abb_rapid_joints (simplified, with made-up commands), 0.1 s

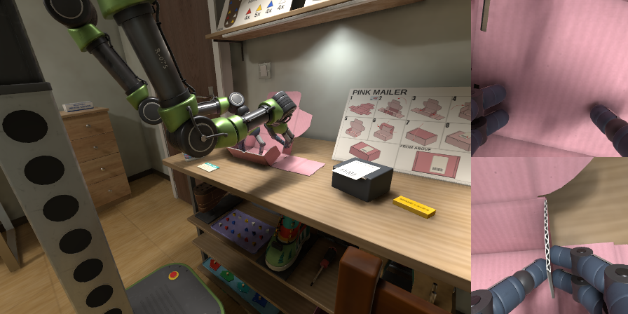R joints 3 9 90 46 -75 67, 645 -163 850, 59 5 -81, 7 -100 0, 0, tips 0 -7 145, 12 7 146, -12 8 147. L joints -21 21 73 34 -72 119, 575 -27 799, 0 0 -100, 23 -97 0, 71, tips 0 44 146, 12 -45 147, -12 -42 147. Torso joints 635. Base. Camera -88 -705 1147, 60 72 -36, 74 -66 -9
T_ROB_R: MoveAbsJ [2.9,8.9,90.4,46.1,-74.7,67.0], v10, fine, tool0;
T_ROB_R: g_MoveTo 0.0;
T_ROB_R: Set_thumb [0.0,-7.4,144.7];
T_ROB_R: Set_index [11.5,7.4,145.8];
T_ROB_R: Set_middle [-11.5,7.6,146.5];
T_ROB_L: MoveAbsJ [-20.7,20.6,73.0,33.8,-72.0,119.5], v10, fine, tool0;
T_ROB_L: g_MoveTo 70.8;
T_ROB_L: Set_thumb [0.0,44.2,145.7];
T_ROB_L: Set_index [11.5,-44.8,146.6];
T_ROB_L: Set_middle [-11.5,-42.5,146.6];
Set_torso [634.5];
Set_base [0.0,0.0,0.0];

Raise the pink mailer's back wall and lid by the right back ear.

T_ROB_R: MoveAbsJ [3.4,3.7,92.1,48.9,-68.8,59.6], v300, fine, tool0;
T_ROB_R: Set_thumb [0.0,6.3,137.9];
T_ROB_R: Set_index [11.5,-3.1,141.5];
T_ROB_R: Set_middle [-11.5,-3.3,141.8];
T_ROB_L: MoveAbsJ [-20.7,20.7,71.0,33.8,-70.7,118.7], v80, fine, tool0;
T_ROB_L: g_MoveTo 70.6;
T_ROB_L: Set_thumb [0.0,46.0,146.2];
T_ROB_L: Set_index [11.5,-45.8,147.6];
T_ROB_L: Set_middle [-11.5,-36.4,146.7];
Set_torso [633.5];
